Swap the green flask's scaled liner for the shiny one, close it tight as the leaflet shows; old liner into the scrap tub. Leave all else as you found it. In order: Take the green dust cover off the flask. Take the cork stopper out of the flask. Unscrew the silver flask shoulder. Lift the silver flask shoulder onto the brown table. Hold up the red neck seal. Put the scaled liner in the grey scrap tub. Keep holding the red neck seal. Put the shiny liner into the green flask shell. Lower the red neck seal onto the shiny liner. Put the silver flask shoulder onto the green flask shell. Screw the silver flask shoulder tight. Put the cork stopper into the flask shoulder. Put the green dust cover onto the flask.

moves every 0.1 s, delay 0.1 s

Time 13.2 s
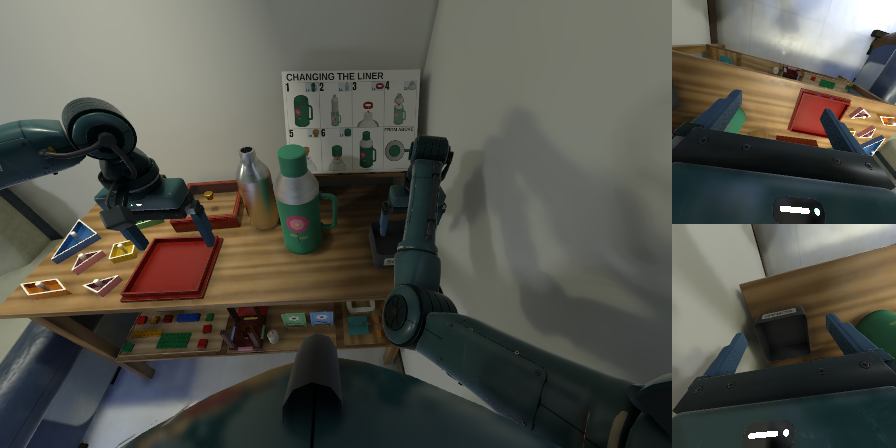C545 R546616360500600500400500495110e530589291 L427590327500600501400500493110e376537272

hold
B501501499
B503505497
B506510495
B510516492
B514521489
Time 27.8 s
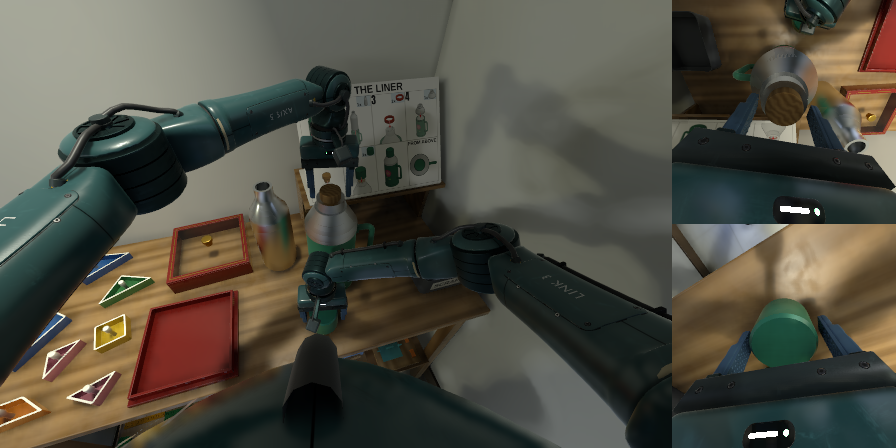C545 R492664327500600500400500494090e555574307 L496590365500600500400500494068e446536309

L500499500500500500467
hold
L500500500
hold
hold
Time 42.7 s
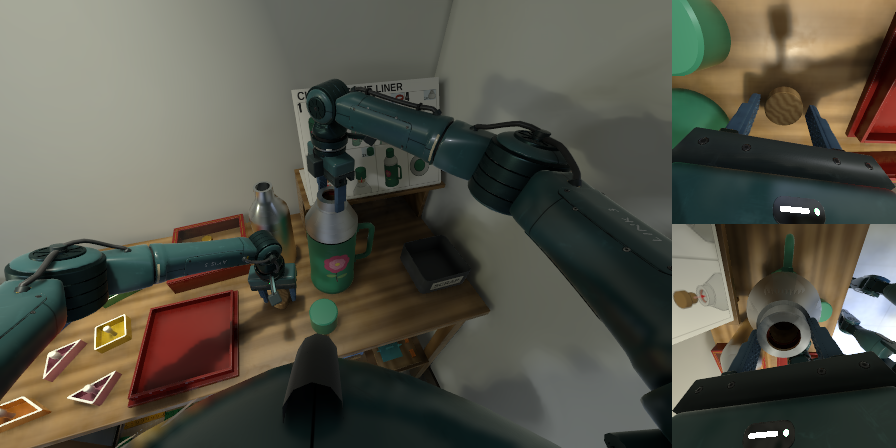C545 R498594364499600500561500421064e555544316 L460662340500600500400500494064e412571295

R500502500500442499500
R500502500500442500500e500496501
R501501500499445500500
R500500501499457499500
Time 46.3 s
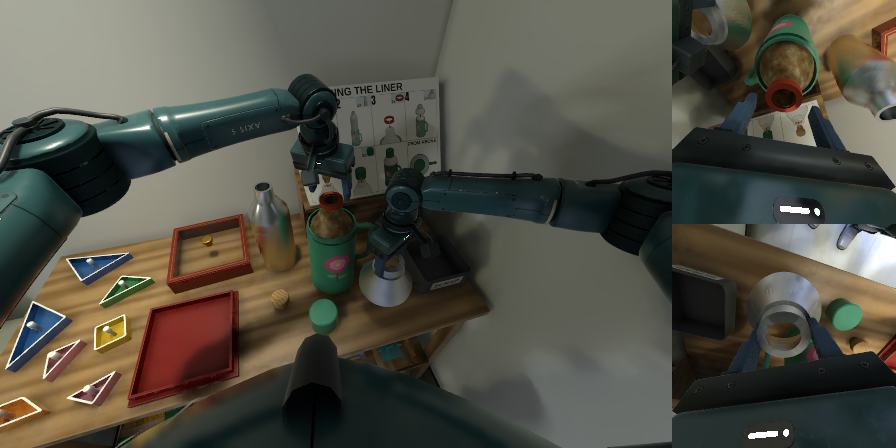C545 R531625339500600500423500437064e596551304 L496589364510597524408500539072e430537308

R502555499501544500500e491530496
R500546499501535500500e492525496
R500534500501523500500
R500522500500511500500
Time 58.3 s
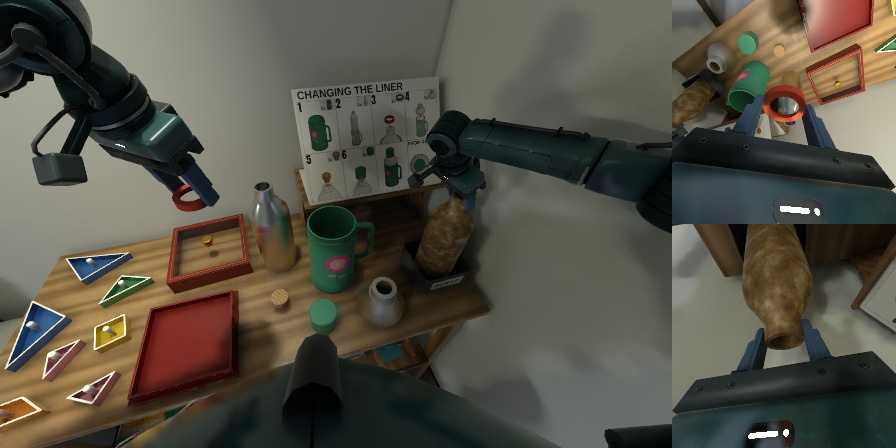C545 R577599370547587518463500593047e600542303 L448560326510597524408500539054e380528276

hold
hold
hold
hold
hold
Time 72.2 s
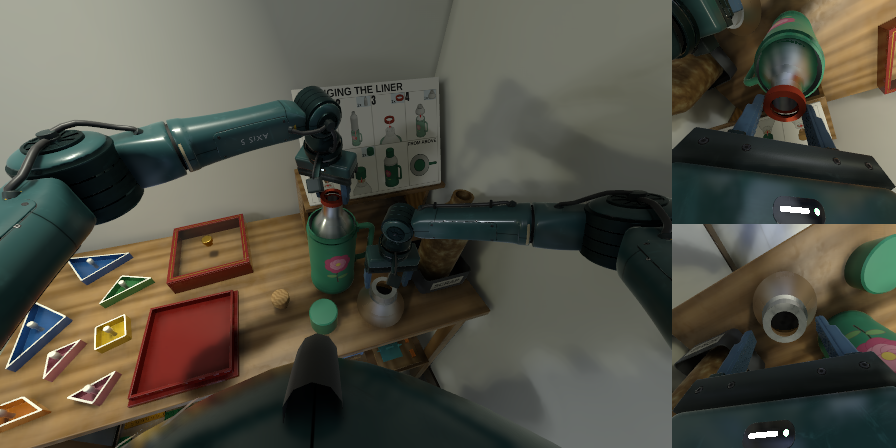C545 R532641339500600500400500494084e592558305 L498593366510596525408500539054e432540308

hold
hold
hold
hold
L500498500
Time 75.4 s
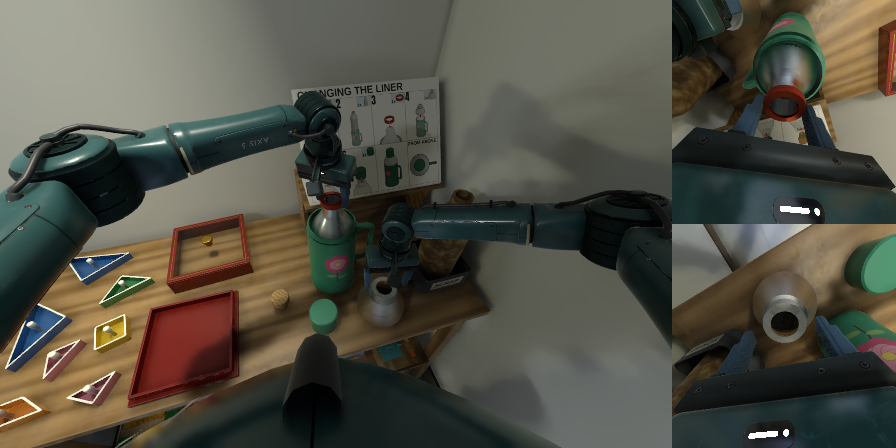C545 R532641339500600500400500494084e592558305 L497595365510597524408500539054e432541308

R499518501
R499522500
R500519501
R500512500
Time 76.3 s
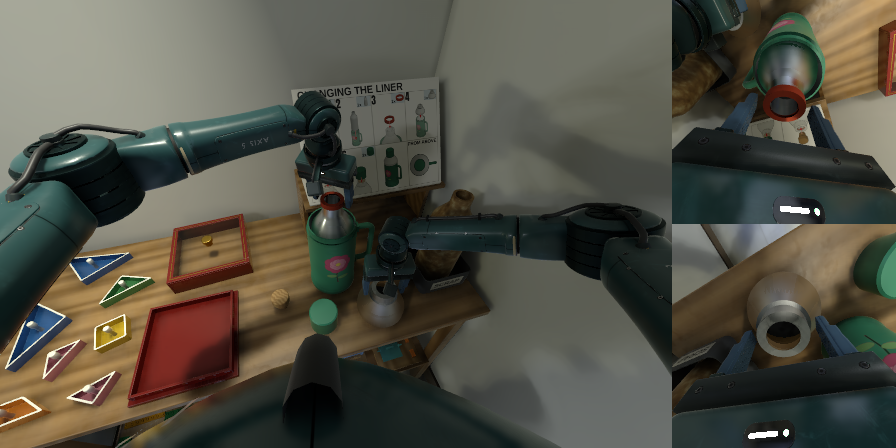C545 R532650339500600500400500494084e590563305 L497595365510597524408500539071e432541308

hold
hold
hold
hold
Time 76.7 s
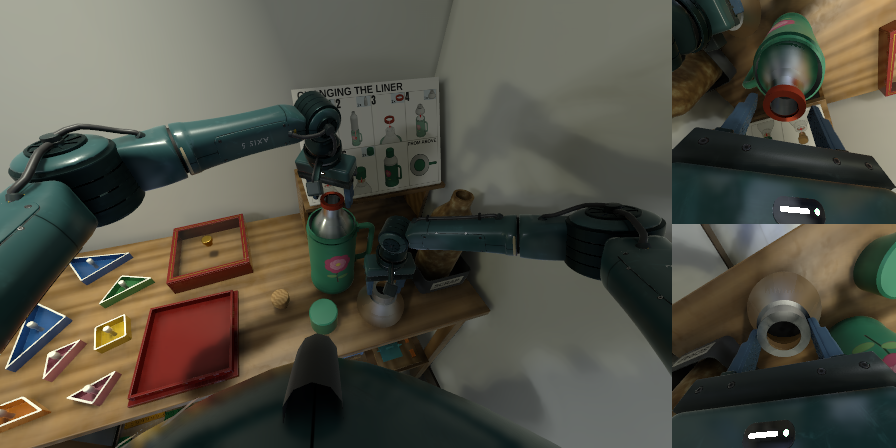C545 R532650339500600500400500494064e590563305 L497595365510597524408500539071e432541308

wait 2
R500496500 L499493498
R500490500500498500500 L497485496
R500474501500486500500 L492478490499498500500
R500459501500472500500 L484479484498496501500
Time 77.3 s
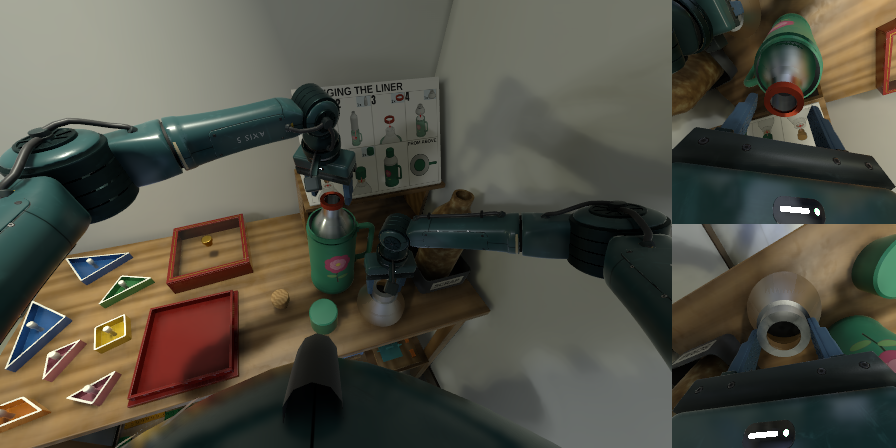C545 R532648339500600500400500491064e590562304 L497591364510597524408500539071e431539308

R499447501500462500500e510469503 L473492478497494501500
R499444501499459500500e510466502 L465510475496493501500
R498442502499457500500e507466502 L463526476495492501500
R497442502499457500500 L465535478495492501500
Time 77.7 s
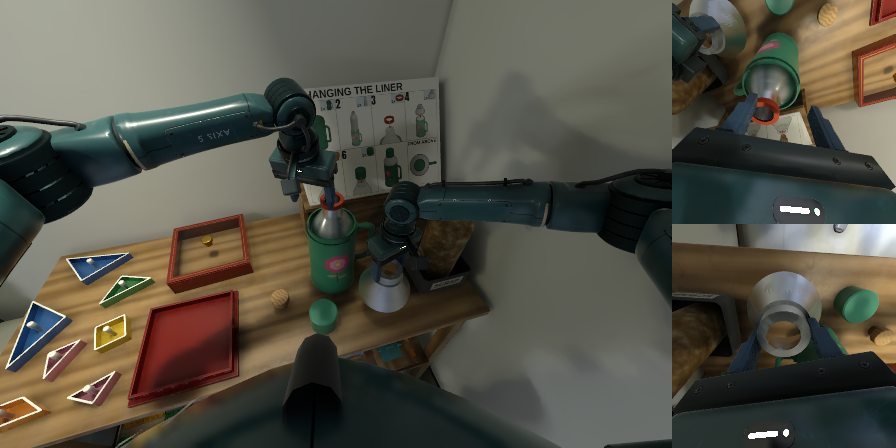C545 R532626340500600500419500441064e594551305 L485590355507598520405501530071e420538305

R497442502500457500500 L469541480495492501500
R496442503500457500500 L472544482495492501500
R495443504499457500500 L475546485495492501500
R493443505499457500500e494473502 L477548486495492500500
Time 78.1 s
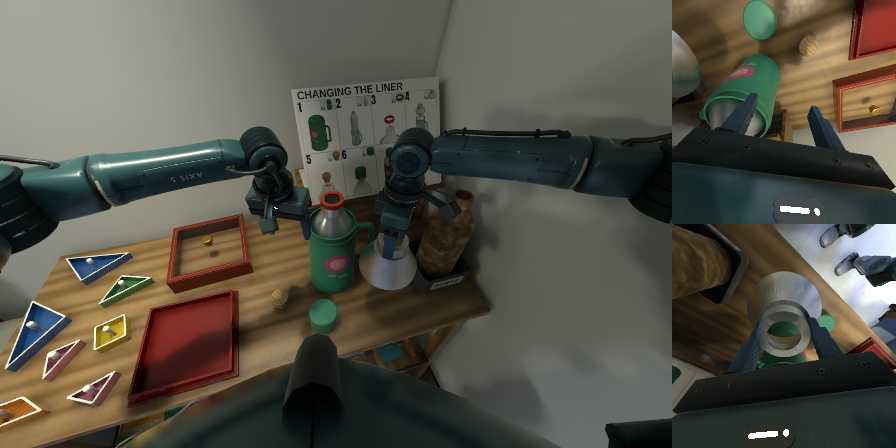C545 R530602340500600501468500405064e596539305 L473607347504599514402501519071e408545301

R492443507500457500500 L479549488495492500500
R491443508500457500500 L482551489496492501500
R488445509500457500500 L485552492496492501500
R485446511500457500500 L489552493495492501500
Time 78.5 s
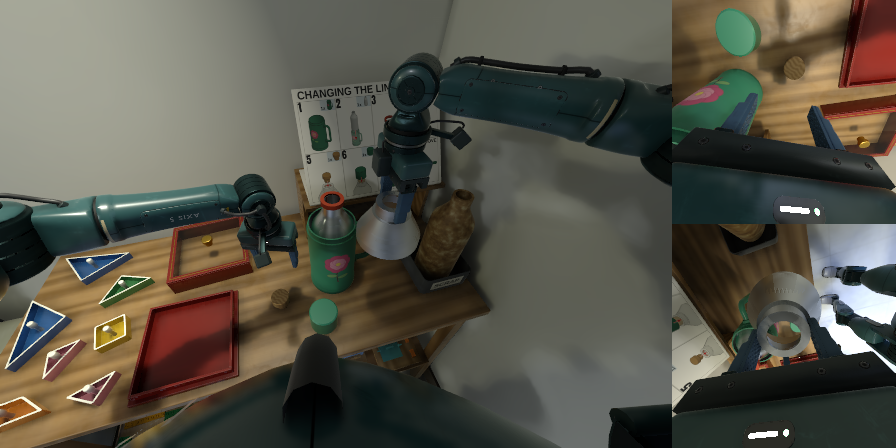C545 R526575344500600500537500407064e591526307 L463631342502600507400501506071e404557296

R480448515500457500500e471477508 L492552494495492501500
R475454519500457500500e464478509 L494550495496493500500
R468468524500458500500e456485510 L496541497497494500500
R462486527500459500500e449494511 L498529499498496500500
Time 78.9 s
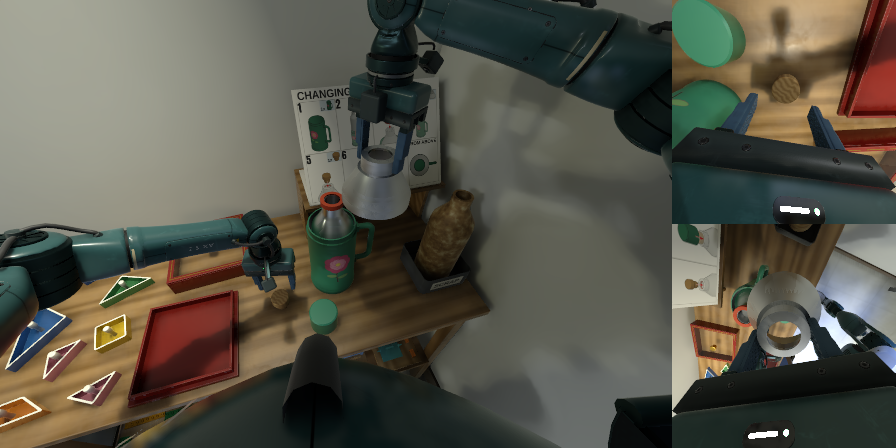C545 R518558350500600500579500439064e581520310 L461649340501600501400501497071e407565295

R461509528500458500500e450506510 L500515500
R464527527501458500500e455514508
R472541522501460501500e465521508
R481546515501464501500e479524506
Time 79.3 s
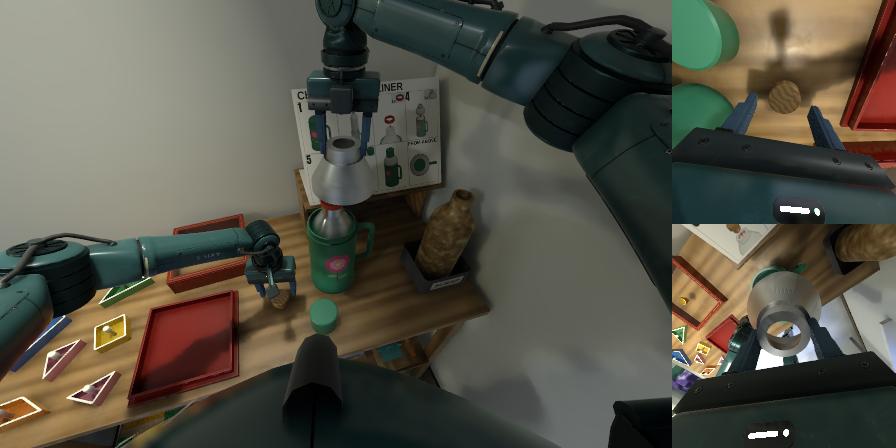C545 R503562361500600499600500494064e561520314 L461655339500600500400500494071e409568295

R491549508501477500500e493524504
R497547503
R500540500
R501530499
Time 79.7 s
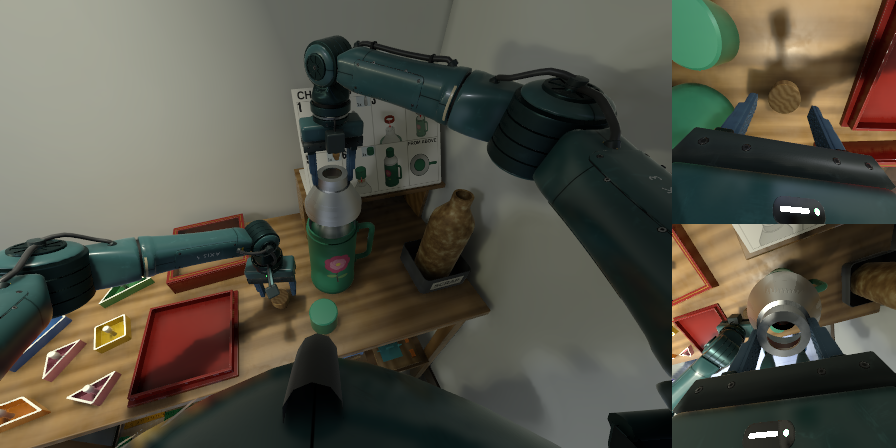C545 R499581364500600500598500521064e556530315 L460655339500600500400500494071e409568295

R501517500
hold
hold
hold
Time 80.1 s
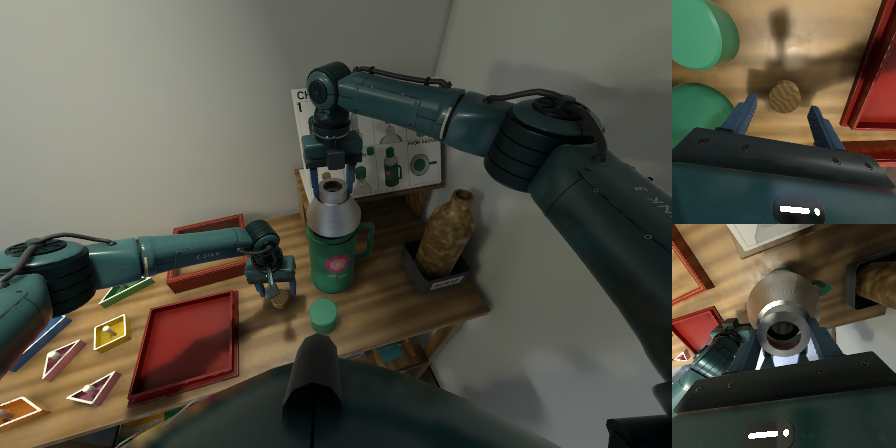C545 R499588364500600500598500520064e557535316 L460655339500600500400500494071e409568295

R499500499
R498502499
R498503499
R499503500
R500503500
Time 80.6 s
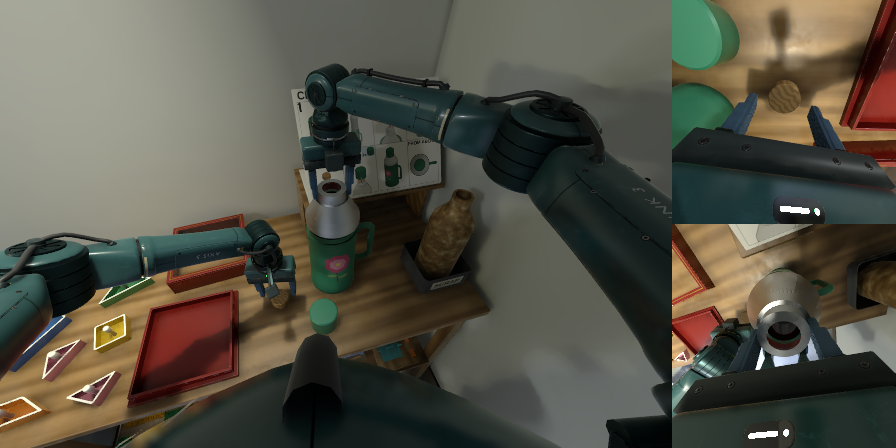C545 R498589363500600500598500520064e556535316 L460655339500600500400500494071e409568295

R500503500
R500504500
R499504500
R499505500
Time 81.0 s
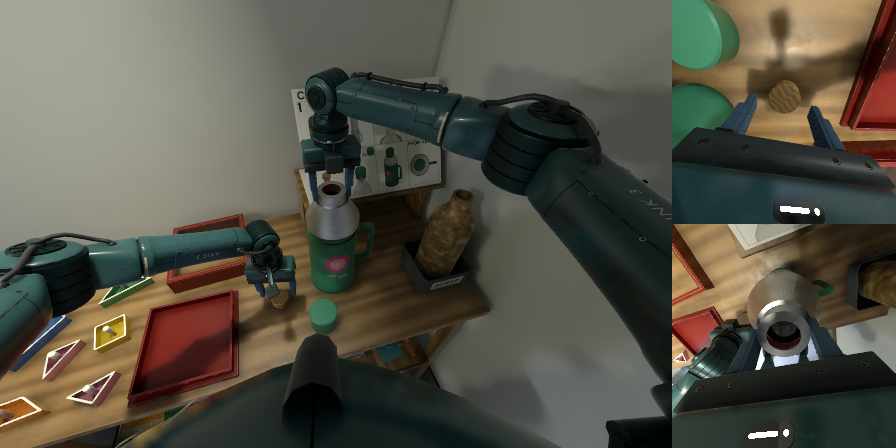C545 R498590363500600500598500520064e556536316 L460655339500600500400500494071e409568295

R499505500
R500504500
R500500500
hold
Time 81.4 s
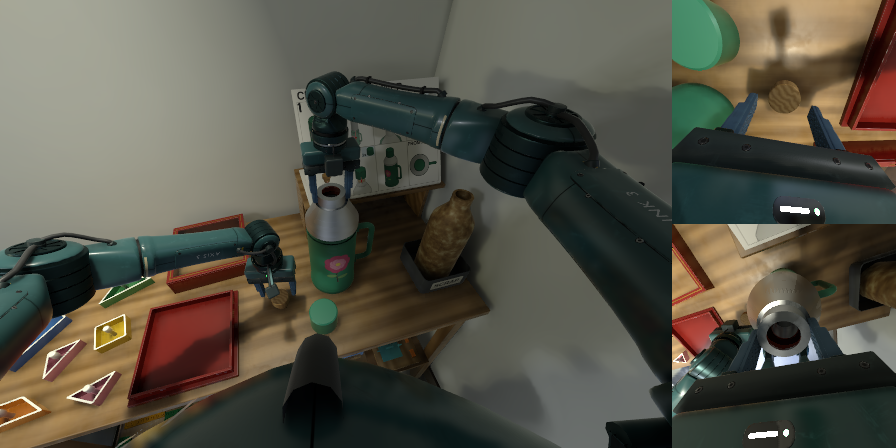C545 R498591364500600501598500520064e556537316 L460655339500600500400500494071e409568295

hold
hold
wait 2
R500499500
R500499500500497500500
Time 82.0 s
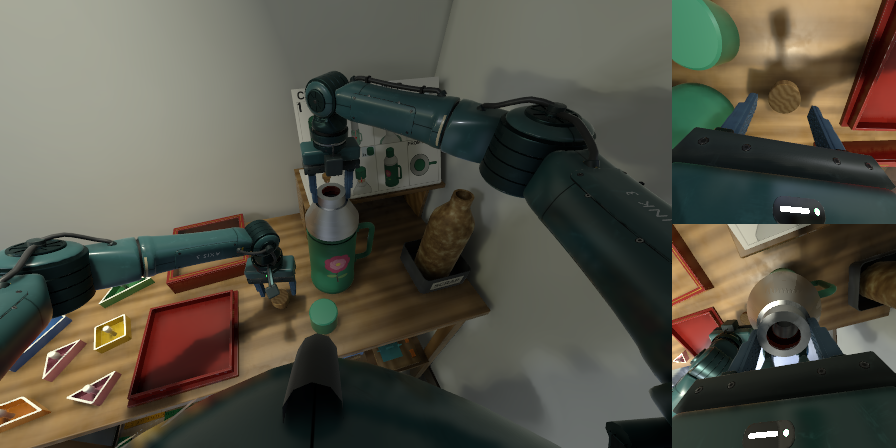C545 R498591363500600500598500520064e556536316 L460655339500600500400500494071e409568295

R500501500499484500500
R500502500499476500500
R500503500500494500500
R500502500501518500500
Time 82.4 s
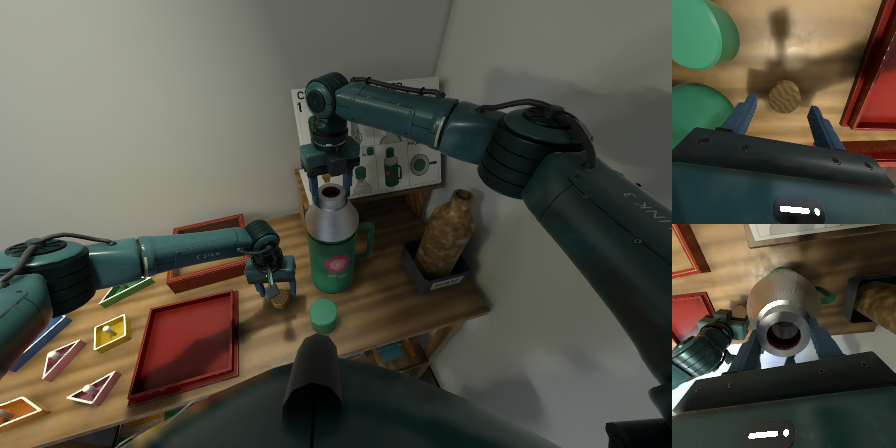C545 R498592363500600500591500541064e556537316 L460655339500600500400500494071e409568295

R500501500500520500500
R500500500500509500500
hold
hold
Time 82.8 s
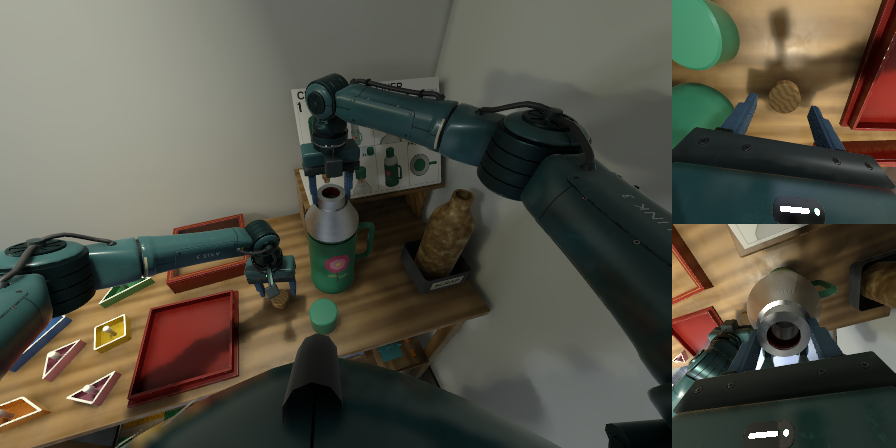C545 R498592363500600500598500521064e556538316 L460655339500600500400500494071e409568295

R500505500
R500509500500502500500
R500507500500508500500
R501504500500517499500e500499500
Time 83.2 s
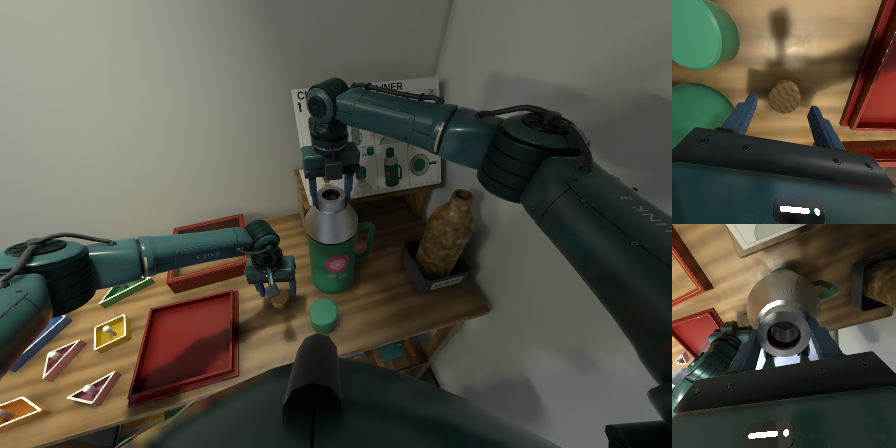C545 R498594364499600500598501518064e556539316 L460655339500600500400500494071e409568295

R500504500500534499500e499499500
R500504500500549499500e499500500
R500504500500557499500e499501500
R500504500500558499500e499501500
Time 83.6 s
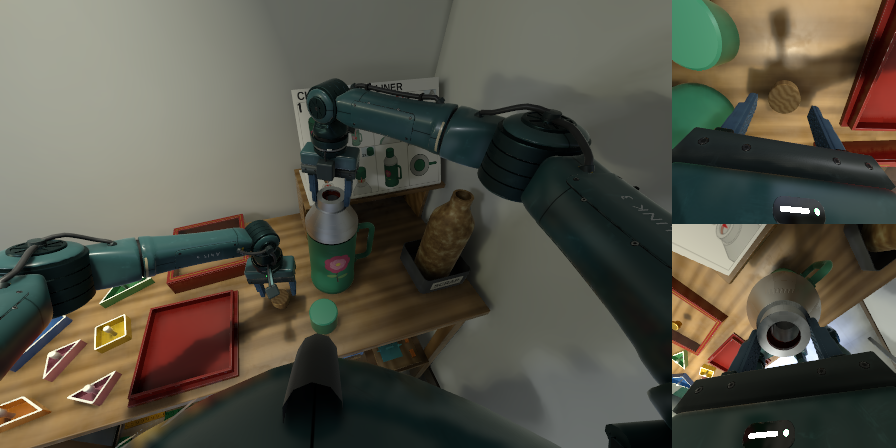C545 R498594364499600500594501466063e556538316 L460655339500600500400500494071e409568295

R500504500500558499500e500502500
R501504499500559499500e500502500
R501504499500559500500
R501504499500558500500e500501501
